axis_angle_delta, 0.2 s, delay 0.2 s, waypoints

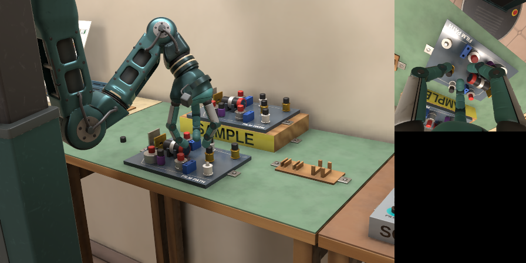R 283 -177 74, 0 -1 -100, 17 99 -1, 35, tips 0 -28 153, 21 12 152, -22 12 152. Base. Camera -649 -659 480, 84 43 -35, 43 -90 -6

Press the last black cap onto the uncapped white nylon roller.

position: 3.5 4.2 1.3; rotation: -0.08 -0.13 0.99 9.4; gripper: 3.4; thumb: 0.0 0.1 0.0; index: 0.0 0.0 0.0; middle: -0.1 0.0 0.0
base: 0.0 0.0 0.0
